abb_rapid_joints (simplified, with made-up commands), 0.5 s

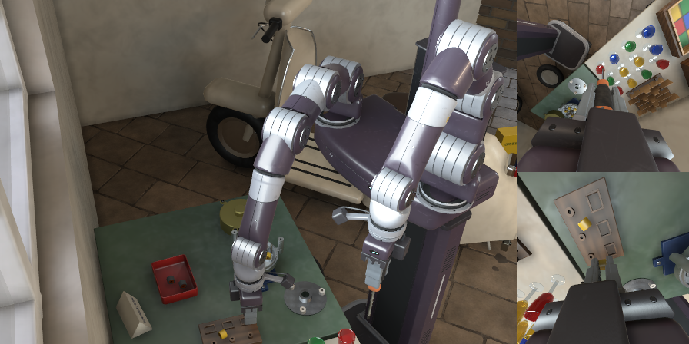R joints -28 69 16 64 0 31 55, 485 36 60, 0 0 -100, -46 -89 0, 14. L joints 16 -4 30 115 0 39 98, 337 270 336, 0 0 -100, 91 42 0, 30. Torso joints 841. Base. Camera 979 790 1246, -44 -64 -63, -83 56 0
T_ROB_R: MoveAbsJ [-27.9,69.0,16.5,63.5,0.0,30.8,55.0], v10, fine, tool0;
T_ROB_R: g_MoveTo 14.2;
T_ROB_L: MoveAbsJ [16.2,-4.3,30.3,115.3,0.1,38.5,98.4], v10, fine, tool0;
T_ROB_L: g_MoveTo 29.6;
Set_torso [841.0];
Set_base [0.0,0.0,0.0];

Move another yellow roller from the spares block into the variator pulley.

T_ROB_R: MoveAbsJ [-23.2,49.1,22.9,82.4,0.6,25.7,35.0], v200, fine, tool0;
T_ROB_R: g_MoveTo 10.3;
T_ROB_L: MoveAbsJ [16.2,-4.3,30.3,115.3,0.1,38.5,98.5], v10, fine, tool0;
T_ROB_L: g_MoveTo 20.4;
Set_base [-0.2,0.0,0.0];
